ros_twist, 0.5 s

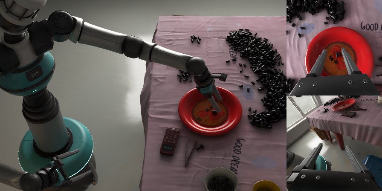R 408 -48 66, -9 87 -48, 92 -11 -38, 80. L 548 529 48, 33 26 -91, 62 -78 0, 50. Camera 1311 -388 1510, -53 38 -76, 64 76 -6

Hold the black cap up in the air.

right_twist: {linear: {x: 0.000, y: 0.000, z: 0.000}, angular: {x: 0.00, y: 0.00, z: 0.00}}
right_gripper: {position: 0.080}
left_twist: {linear: {x: 0.005, y: -0.017, z: -0.045}, angular: {x: 0.01, y: 0.00, z: -0.03}}
left_gripper: {position: 0.019}
